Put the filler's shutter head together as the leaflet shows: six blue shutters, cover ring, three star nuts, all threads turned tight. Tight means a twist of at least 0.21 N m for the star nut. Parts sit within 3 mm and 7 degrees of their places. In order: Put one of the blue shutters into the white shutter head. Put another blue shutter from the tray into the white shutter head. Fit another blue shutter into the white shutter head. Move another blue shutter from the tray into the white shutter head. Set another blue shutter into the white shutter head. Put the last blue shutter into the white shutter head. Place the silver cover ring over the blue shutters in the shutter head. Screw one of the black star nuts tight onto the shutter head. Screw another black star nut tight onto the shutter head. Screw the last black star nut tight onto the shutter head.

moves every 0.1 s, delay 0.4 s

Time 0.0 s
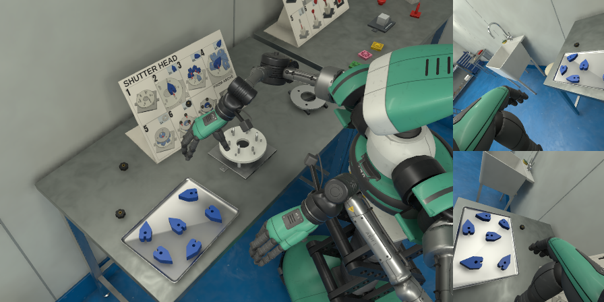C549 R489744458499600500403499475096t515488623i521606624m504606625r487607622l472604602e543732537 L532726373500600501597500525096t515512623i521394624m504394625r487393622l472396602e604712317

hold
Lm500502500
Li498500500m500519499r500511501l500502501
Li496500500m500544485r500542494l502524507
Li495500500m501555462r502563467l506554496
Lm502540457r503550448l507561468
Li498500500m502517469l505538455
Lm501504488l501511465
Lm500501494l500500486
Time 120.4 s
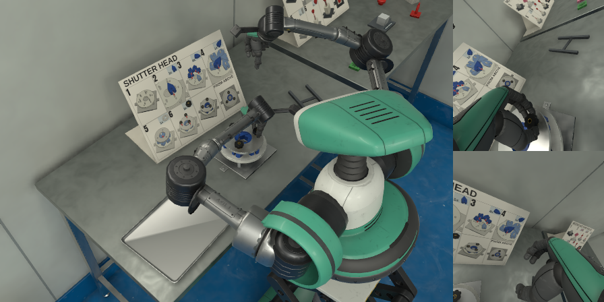C549 R525716529500600500476500597046t515517624i524577625m506577625r490540566l479539560e610700518 L530766500500600501507501400020t516472624i524438625m506437625r490457556l478458550e478714408

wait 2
Lt500487497i499506498
L499500500t500494499i499503499m500503499
L497501498499500500500t500501500i500499500m500499500
L488501487
L484501477t500502500i500499500m500498500
L506501481t500503500i499503499m500499500
L531501495t500504500i496510498m500498499
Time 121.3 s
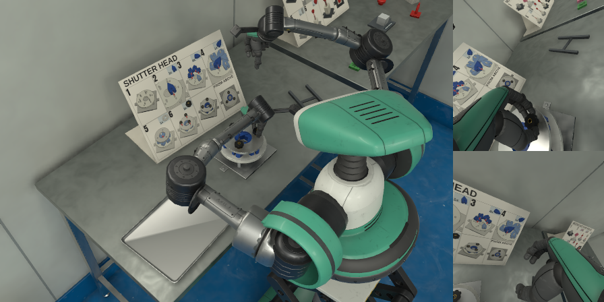C549 R525716529500600500476500597046t515517624i524577625m506577625r490540566l479539560e610700518 L530766500500600500507500400021t516473624i524438625m506437625r490457556l478458550e478714408

L531501521t499506500i496509497m500492499r500500503l500501501e522499531
L520501538t499504500i496508497m503494499r500501504l501502505e524501531
L484500530i498499499m502499499r500502507l501503505e507503509
L460499506i500497501m501500500r500501504l501501505e488503485
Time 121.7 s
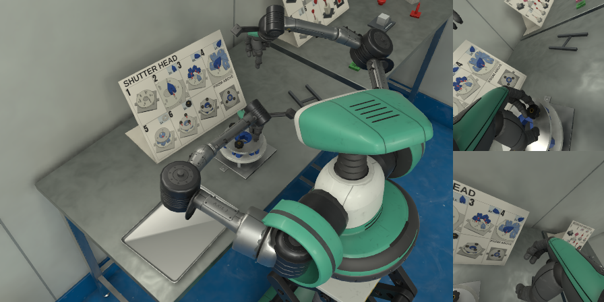C549 R525716530500600500476500597046t515517624i524577625m506577625r490540566l479539560e610700518 L529766495499600501508501400034t516475624i527419627m505432626r490457556l478458550e477714406

L463500475t496499500m500501500r500500503l500500503e476501469
L481500458r500500502l500500503e476497465
L519501469t491494499e493497489
L543499494t498498500r500500502e512496517
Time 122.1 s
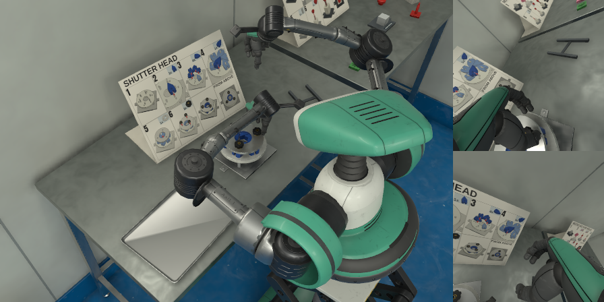C549 R526716530499600500476500597046t515517624i524577625m506577625r490540566l479539560e610700518 L532766506500600499507499400041t524482624i523429624m507425625r490459562l478461555e481714411

L541500524r500501501l501500501e523500533
L518500540t501500500i501511499m501504500r500501501e523503530
L479499530i500503500r500501501
L456499505t501501500i500501500
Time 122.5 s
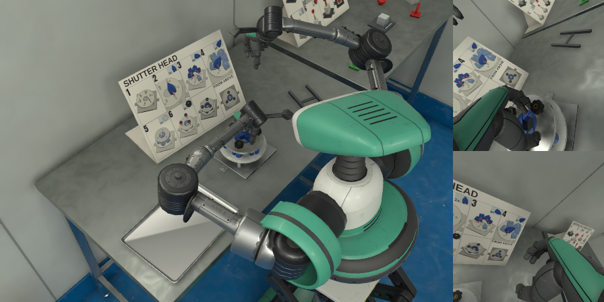C549 R524716529500600500476500597046t515517624i524577625m506577625r490540566l479539560e610700518 L528766495500600501509501400044t514480624i522417626m506426625r490459564l478461558e477713406

L462500475i500499500
L483500458
L521500469t493495500e493495489
L544499494t498498500e512494517
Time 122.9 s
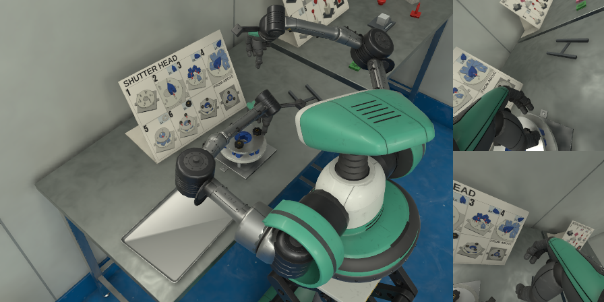C549 R526716530499600500476500597046t515517624i524577625m506577625r490540566l479539560e610700518 L532766506500600499507499400040t524481624i524427625m506426625r490460566l479461559e481715411

L541500524t500499500e524499534
L518500539i501511499e524504532
L479500530i500503500e506504508
L456499506i500500501
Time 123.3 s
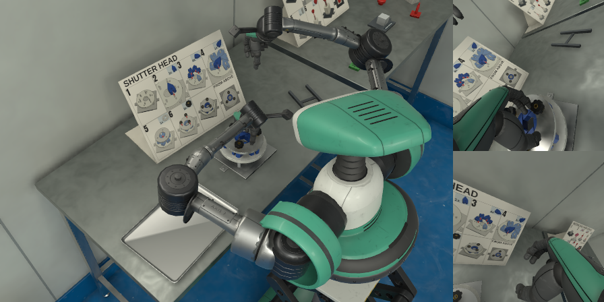C549 R524716529500600500476500597046t515517624i524577625m506577625r490540566l479539560e610700518 L528766495500600501509501400044t514480624i522416626m506426625r490460566l479461559e477713406

L463500475i500499500
L482500458t485495500
L520500469t491494500
L543499494t498499500e512494517
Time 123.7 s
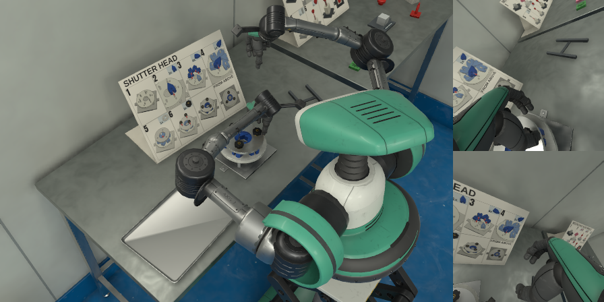C549 R526716530499600500476500597046t515517624i524577625m506577625r490540566l479539560e610700518 L532767506501600499507499400040t524482624i524427625m506426625r490460566l479461559e481715411

L541500524t501500500
L519500540i501512500
L479499530i500503500
L456500505i499500500
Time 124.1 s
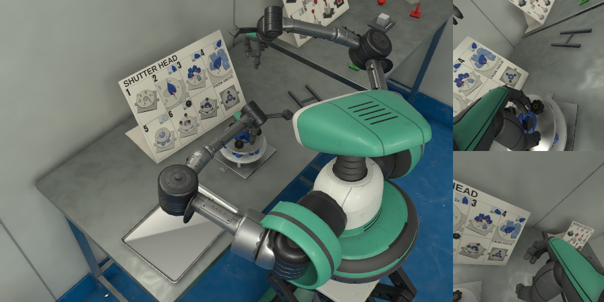C549 R524716529500600500476500597046t515517624i524577625m506577625r490540566l479539560e610700518 L528767494500600500509500400044t514480625i522416626m506426625r490460566l479461559e477714406

L462500475i500498500e475499467
L482500458t485496500i500499500e476495465
L520500470t491494499e493495489
L544500494t498498500
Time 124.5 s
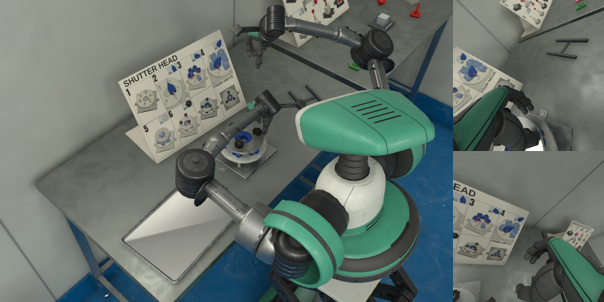C549 R526716530499600500476500597046t515517624i524577625m506577625r490540566l479539560e610700518 L532767506500600499507499400040t524482625i524428625m506426625r490460566l479461559e481715411

L541500524
L518500539t501500500i501511499
L479499530i500503500
L456500506i500500501e487502484
